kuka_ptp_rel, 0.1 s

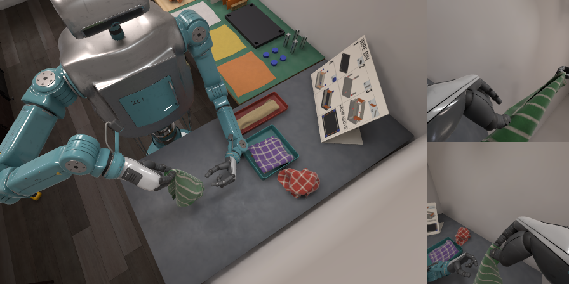R joints 91 47 -64 119 79 -65 73, 465 -62 1177, -12 56 -82, 98 21 0, 0, tips 15 40 123, 17 54 124, 7 45 63. L joints 13 10 -16 71 139 -52 -36, 474 51 928, -4 -97 24, -98 -1 -20, 17, tips 15 -24 125, 15 -67 126, 6 -43 74. Torso joints 334. Base. Camera 719 -42 1781, -40 19 -90, 52 86 -5

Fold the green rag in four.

L: PTP_REL {A1 0.04, A2 -0.49, A3 -0.21, A4 0.11, A5 -0.32, A6 0.44, A7 -0.07}
L: GRIP(12.2)
L: SET_thumb({thumb_x 0.0, thumb_y 0.5, thumb_z -1.0})
L: SET_index({index_x 0.0, index_y 1.3, index_z -1.0})
